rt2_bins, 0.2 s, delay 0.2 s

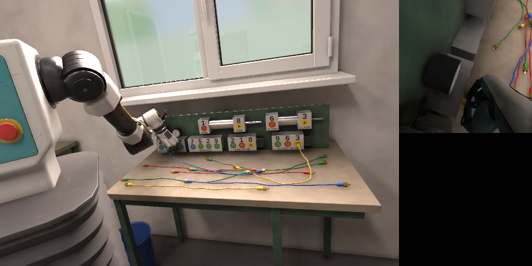R 542 -484 41, 51 5 -86, -64 -64 -42, 0, tips 14 41 104, 18 62 107, 6 45 63, -10 44 56, -22 42 51. Base. Camera -633 -215 478, 89 -34 -29, -40 -91 -14

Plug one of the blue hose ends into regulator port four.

0 127 128 127 127 127 131 255 128 128 128 128 128 128 128 128 128 128 128 128 128 128 128 128 128 128
